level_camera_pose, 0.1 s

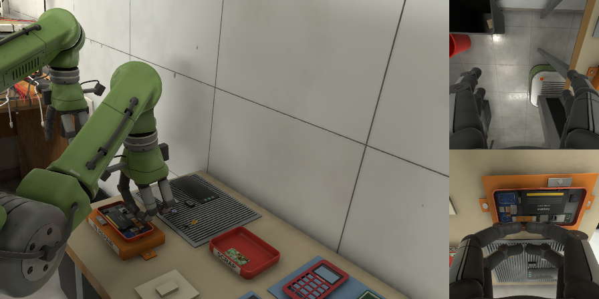R -108 424 632, 8 99 7, -68 0 73, 3, tips 19 -9 131, 18 10 131, -18 9 130, -18 -9 130. L -322 379 818, 0 100 0, 68 0 -73, 126, tips 18 74 147, 18 -74 147, -18 -74 147, -18 74 147. Base. Camera 1205, 4 40 92, 99 -10 0
R473606408508599507432500573003t500500500i500500500m500500500r500500500 L419595455500600500568500427126t500500500i500500500m500500500r500500500 B500500500

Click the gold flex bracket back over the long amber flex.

R481604412507599508425500566003i500499500r500501500
